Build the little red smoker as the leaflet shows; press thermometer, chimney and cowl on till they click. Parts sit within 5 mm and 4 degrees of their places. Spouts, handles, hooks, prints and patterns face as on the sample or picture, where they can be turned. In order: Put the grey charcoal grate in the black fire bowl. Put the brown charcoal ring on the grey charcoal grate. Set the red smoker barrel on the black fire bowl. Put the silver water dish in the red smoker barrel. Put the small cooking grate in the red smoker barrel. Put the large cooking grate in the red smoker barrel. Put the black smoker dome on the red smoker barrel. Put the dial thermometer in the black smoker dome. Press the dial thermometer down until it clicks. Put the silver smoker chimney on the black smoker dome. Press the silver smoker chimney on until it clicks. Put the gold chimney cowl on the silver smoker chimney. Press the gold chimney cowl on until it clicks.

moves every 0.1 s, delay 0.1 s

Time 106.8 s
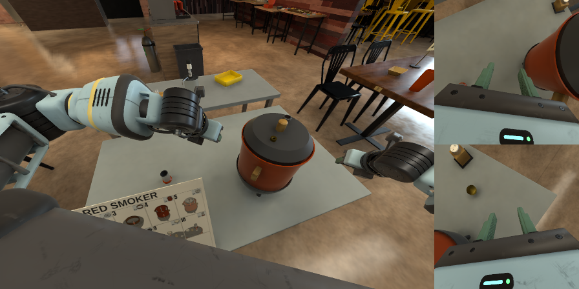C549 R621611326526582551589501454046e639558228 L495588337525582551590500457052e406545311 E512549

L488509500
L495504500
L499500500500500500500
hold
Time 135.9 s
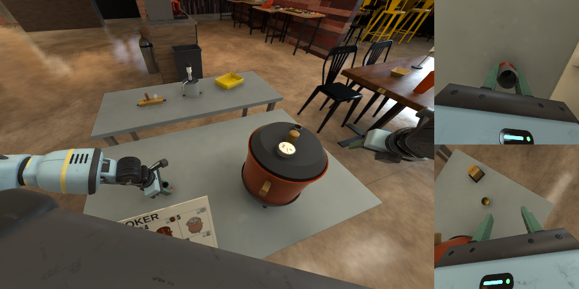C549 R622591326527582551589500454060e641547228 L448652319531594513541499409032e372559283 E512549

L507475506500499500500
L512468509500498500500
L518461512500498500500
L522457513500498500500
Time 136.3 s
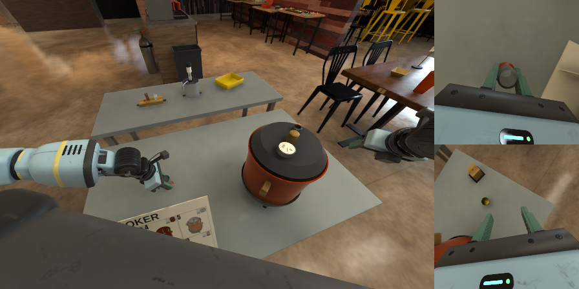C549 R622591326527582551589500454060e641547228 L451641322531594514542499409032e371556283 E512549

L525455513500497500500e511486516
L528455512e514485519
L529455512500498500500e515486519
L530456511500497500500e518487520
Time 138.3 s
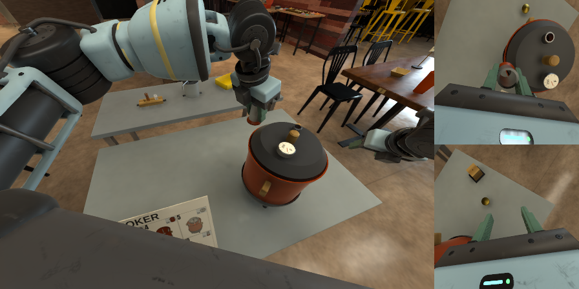C549 R622591326527582551589500454060e641547228 L533564336528594519557500418032e439523315 E512549

L551496494501497500500
L549500493
L543502493500499500500
L532503494500498499500
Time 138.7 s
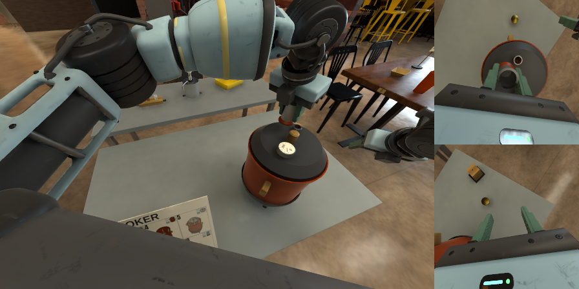C549 R622591326527582551589500454060e640547228 L554563333527594520560500420032e461522311 E512549

L521503496
L511502498
L505501500
hold
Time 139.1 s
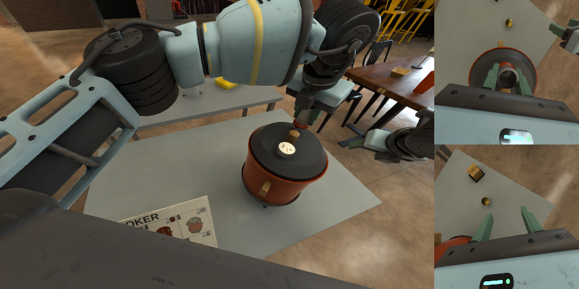C549 R622591326527582551589500454060e641547228 L562564331527594520561499421032e472523307 E512549

L501500500
hold
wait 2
L498505501
L497511503
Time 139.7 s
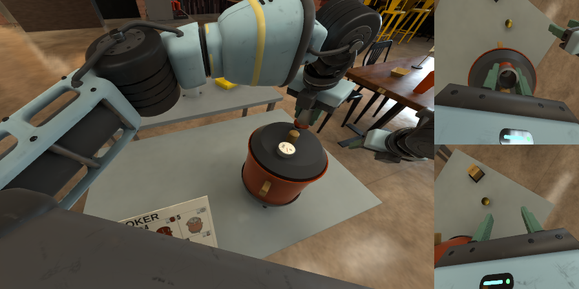C549 R622591326527582551589500454060e641547228 L563564331527594520561499421032e473523306 E512549

L498514503
L499512501
L500509500
L500506500
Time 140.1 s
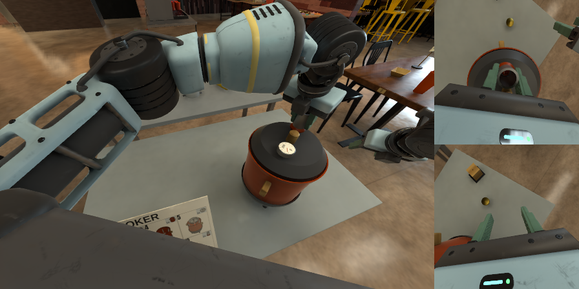C549 R622591326527582551589500454060e641547228 L562569332527594520561499421032e472525307 E512549

L500504500
hold
hold
L500502500500500501512
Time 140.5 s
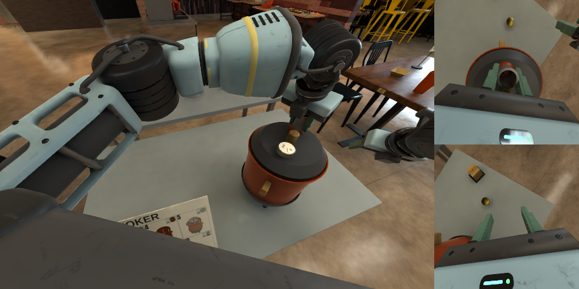C549 R622591326527582551589500454060e641547228 L562571332527594521561500421032e471526308 E512549

hold
L500501500500500500500
hold
L500498500
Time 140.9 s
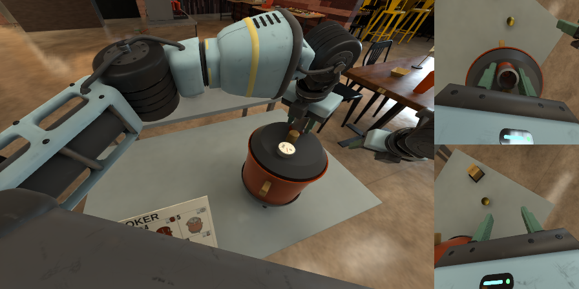C549 R622591326527582551589500454060e641547228 L562571332527594521561500421044e472526308 E512549

L500491500
L500483500
L500476499
L500473500
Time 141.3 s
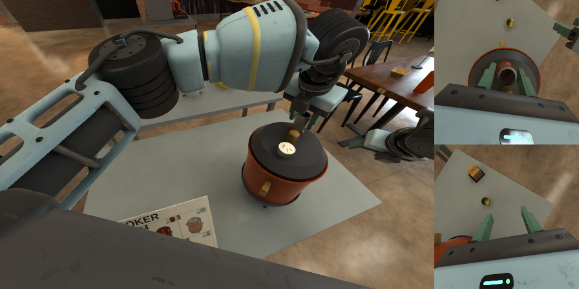C549 R622591326527582551589500454060e641547228 L562566332527594521561500421044e472524307 E512549

L501478501
L502485502
L501493501
hold
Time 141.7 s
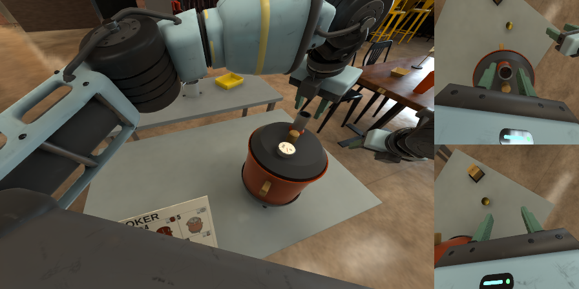C549 R622591326527582551589500454060e641547228 L562558333527594521561500421044e473520305 E512549

hold
L500500500500500500475
hold
hold
hold
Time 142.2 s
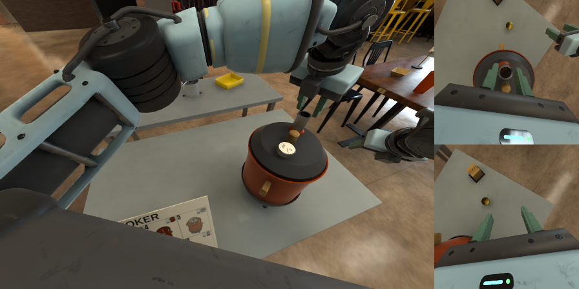C549 R622591326527582551589500454060e641547228 L562558333527594521561500421027e473520305 E512549

hold
hold
L500503500
L500508500
L500512501
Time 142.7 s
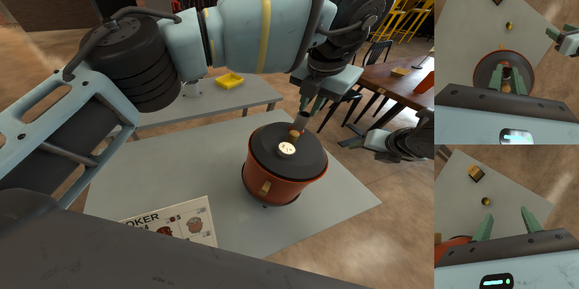C549 R622591326527582551589500454060e641547228 L563558332527594521561500421019e473520305 E512549

L500516500
L500521501
L501526501
L501528501
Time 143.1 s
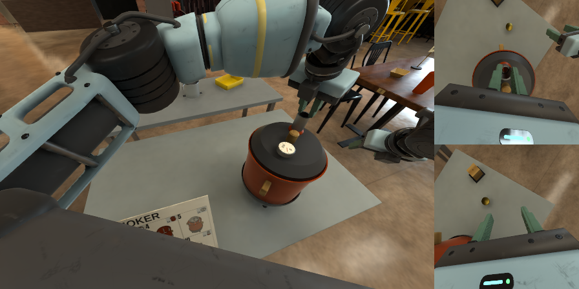C549 R622591327527581551589500454060e641548229 L563559333528593522561500421019e473521307 E512549

hold
L500523501
L500514501
L500506501
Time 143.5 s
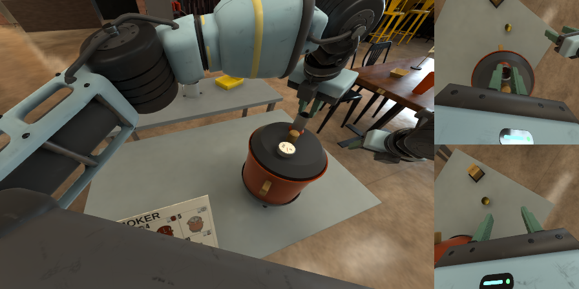C549 R622591327527582551589500454060e641548229 L563559333530593522561499421019e472521307 E512549

L501498501
L501495501
L500495501
hold
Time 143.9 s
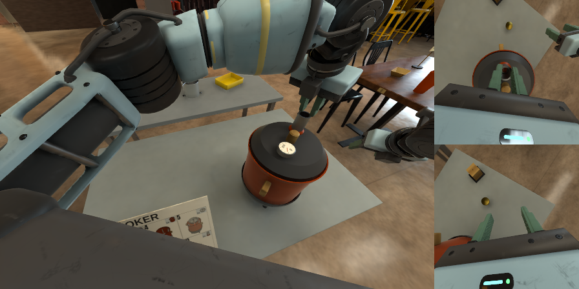C549 R622591326527582551589500454060e641547228 L563558333527594521561500421019e474520305 E512549

hold
L500500500
R499504503499499501511 L500500500500500500540
R497510508499496501500
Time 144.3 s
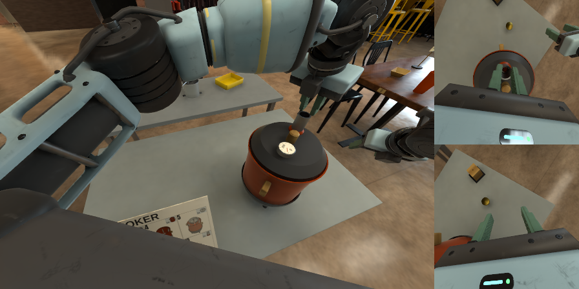C549 R622591326527582551589500454060e641547228 L563558333527594521561500421020e474520305 E512549

R494519514500493500500 L500496500
R492527521500492500500 L500488500
R490533526500491500500 L497485501500499499500
R489536529500490500500e490511524 L492489503501497499500
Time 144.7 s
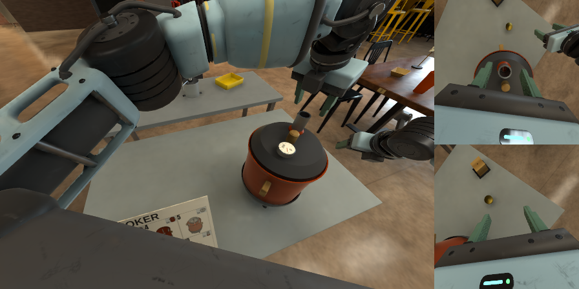C549 R619600334521582553593500463071e639550233 L563554333527594521561500421059e474519304 E512549

R488538531500490500500 L484494506502495498500
R488538532501490500500 L474494508502494497500
R488539531500490500500 L463493512503493497500
R488538532500490500500 L456492514504492497500
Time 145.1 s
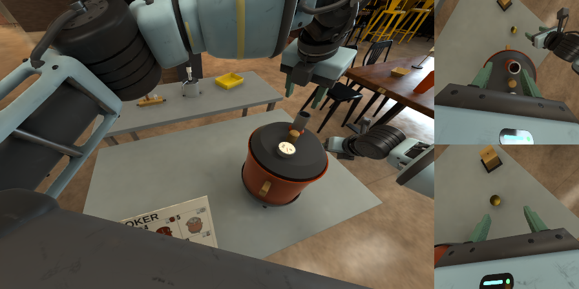C549 R614616347513582556597500478071e634556243 L554551335529592526567500426059e466516307 E512549

R488535531501490500500 L453493515504491496500e449492509
R489533528501491500500 L452494515503491496500
R491527524500492500500 L451496514503491497500
R493522517500494500500 L451498515504491497500
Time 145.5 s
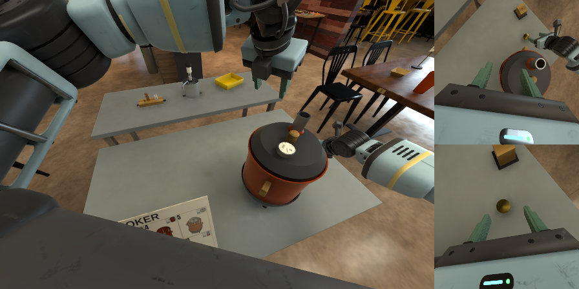C549 R609631360504582557600501491071e625564255 L534548342530589535576500435059e445514312 E512549

R496512512500496500500 L451499515504491497500
R498507506 L451501515504491497500
R499503503 L454504514504492498500
R500502501 L458507513504492498500
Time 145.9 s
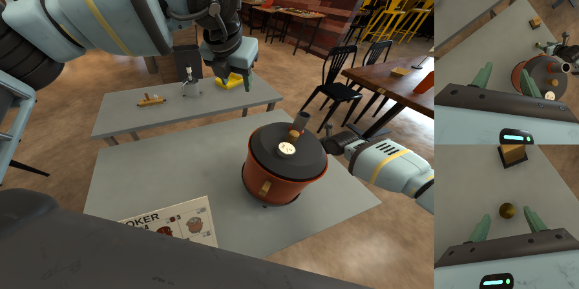C549 R608636365501582557600501497071e619567261 L515548348529585543583499445059e424515312 E512549

L467508511503493499500
L477508507502495499500
L487506504e487501496
L494503502501499500500
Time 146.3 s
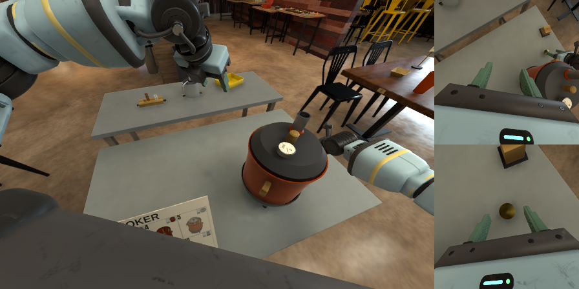C549 R608636365501582557600501497071e618567261 L499551352527582550589500454059e411519309 E512549

hold
hold
hold
R499509503501499500500
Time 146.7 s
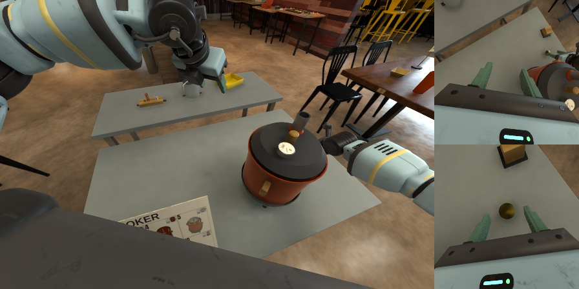C549 R608637365501582557600501496071e618568261 L499552353526582551589500454059e409519309 E512549

R499517506
R499522508501500499500
R500521508
R499520507
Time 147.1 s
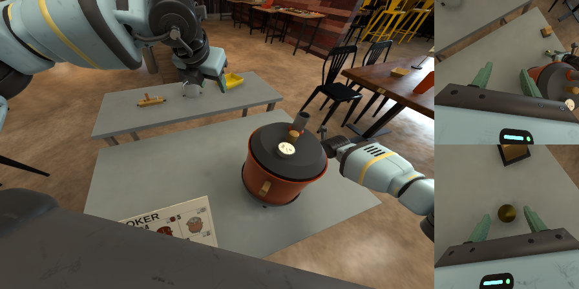C549 R607644368502582558600500497071e614571263 L499552353526582551589500454059e409518309 E512549

R500515506
R500510503
R500505502
hold
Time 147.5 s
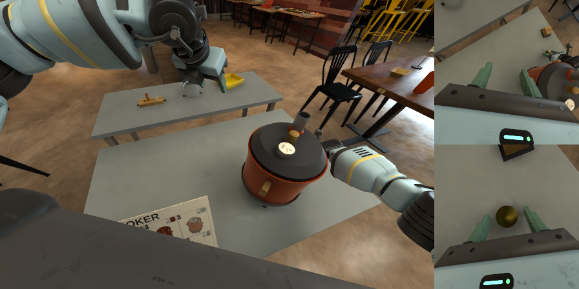C549 R607650370502582558600500497071e609575266 L499552353526582551589500454059e410518309 E512549

R500501500
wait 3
R500500500500500500460
R500500500500500500460
R500500500500500500460
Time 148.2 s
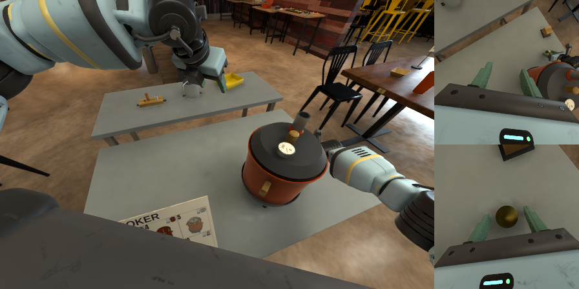C549 R607650370502582558600500497065e608575267 L499552353526582551589500454059e409518309 E512549

R500500500500500500460
R500500500500500500490
R500500500500500500490
R500500500500500500490
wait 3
R500494500
R500484500
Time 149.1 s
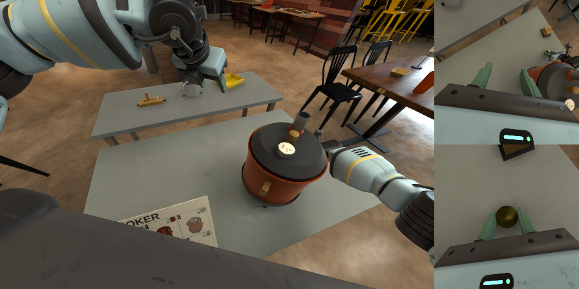C549 R607650370502582558600500497043e608575267 L499552353526582551589500454059e409519309 E512549

R499472499
R496461498500499500500
R494453496
R493448495e521472492
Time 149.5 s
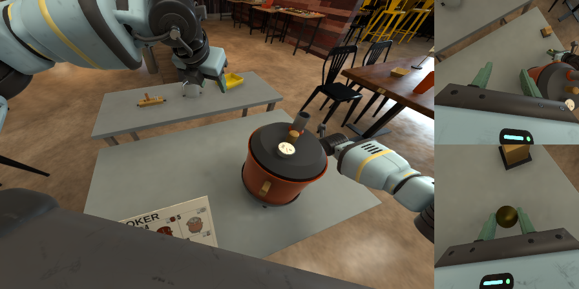C549 R606639369502581558600500497043e614570264 L499552353526582551589500454059e409518309 E512549

R492447494e518471493
R491447493
R489447493
R488448492
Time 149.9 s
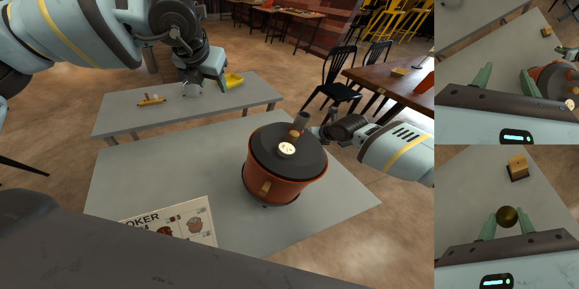C549 R603616367502581558600499498043e622558261 L499551353526582551589500454059e409518309 E512549

R487448491
R487448490
R485449489
R484450488e503476498
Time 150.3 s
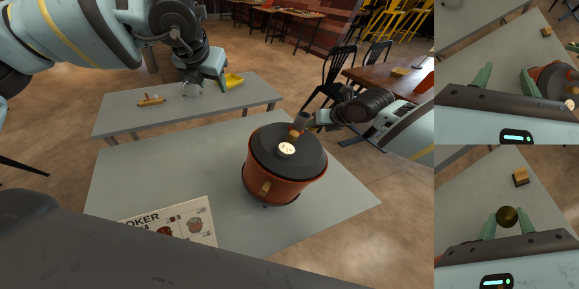C549 R597593362502581558600499498043e625549258 L499552353526582551589500454059e409518309 E512549

R481451487e502475498
R480451485
R477454483
R475456481500499501500
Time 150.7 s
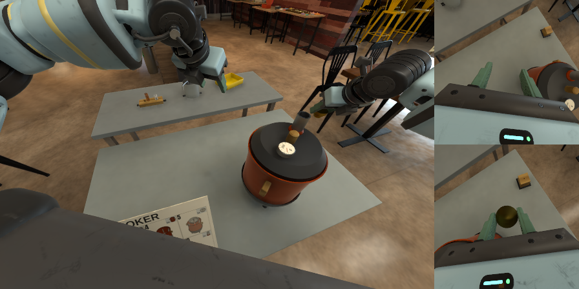C549 R590572356502581558600499498043e626539258 L499552353526582551589500454059e410518309 E512549

R471461478
R467465475
R464474473e494483504
R462484471e494485504
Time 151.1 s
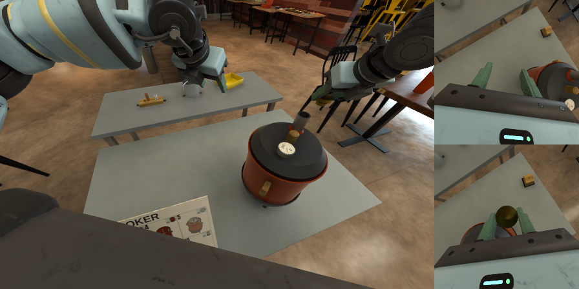C549 R577554347501581558600500499043e625531258 L499552353526582551589500454059e409518309 E512549

R465494473e494491505
R473500479e495496505
R482502486e496498504
R490503492e499498501
